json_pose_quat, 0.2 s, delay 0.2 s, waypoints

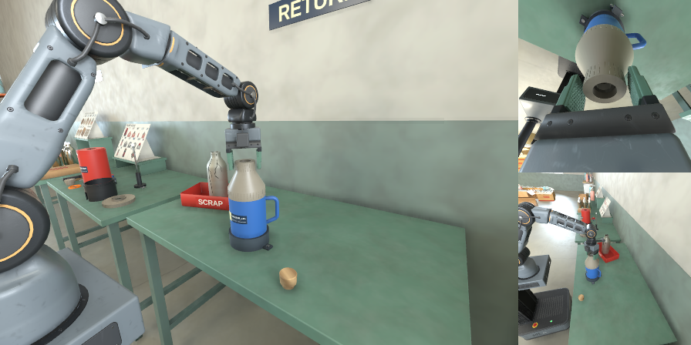R 547 -70 247, 0 -1 -100, 56 -83 0, 68. Camera 21 -468 399, 80 54 -26, 55 -84 -4
{"arm": {"position": [0.547, -0.070, 0.247], "rotation": [0.003, 0.956, 0.293, -0.002], "gripper": 0.068}}

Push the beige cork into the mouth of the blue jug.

{"arm": {"position": [0.541, -0.073, 0.293], "gripper": 0.082}}
